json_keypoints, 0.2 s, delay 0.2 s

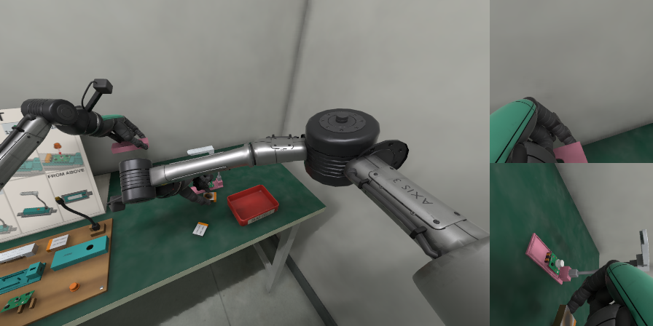R 526 -44 63, -6 -56 -82, 98 -17 5, 13, tips 15 27 124, 15 66 125, 7 45 62, -10 43 56, -22 42 51. L 721 120 145, 9 -58 -81, -99 -14 -1, 20, tips 15 -21 124, 15 -68 125, 6 -45 62, -10 -44 56, -22 -42 51. Base. Camera 165 -26 446, 76 -26 -60, -29 -96 5
{"right": {"points": [533.1, 23.5, 161.7, 509.9, -41.4, 62.1, 542.5, -47.0, 63.7], "thumb": [14.9, 27.5, 124.0], "index": [15.1, 66.0, 125.2], "middle": [6.7, 45.2, 62.4], "ring": [-10.0, 43.1, 55.7], "little": [-21.8, 41.5, 51.2]}, "left": {"points": [710.5, 189.5, 242.1, 701.3, 117.4, 144.5, 741.3, 123.2, 144.8], "thumb": [15.0, -21.0, 124.3], "index": [15.2, -67.9, 125.3], "middle": [6.3, -45.0, 62.1], "ring": [-9.9, -43.7, 55.9], "little": [-22.2, -42.3, 50.7]}, "base": [0.0, 0.0, 0.000]}

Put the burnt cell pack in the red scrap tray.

{"right": {"points": [523.1, -63.0, 174.3, 487.9, -122.7, 75.9, 506.0, -131.3, 76.7], "thumb": [16.0, 41.6, 120.2], "index": [17.0, 51.6, 121.4], "middle": [6.7, 45.3, 62.4], "ring": [-10.1, 43.4, 55.4], "little": [-21.1, 40.8, 51.4]}, "left": {"points": [710.6, 189.6, 241.7, 708.8, 118.6, 144.1, 733.8, 122.2, 144.3], "thumb": [17.6, -46.9, 116.9], "index": [18.4, -45.8, 118.3], "middle": [6.3, -45.0, 62.2], "little": [-21.9, -42.3, 50.7]}, "base": [-0.1, 0.0, 0.000]}
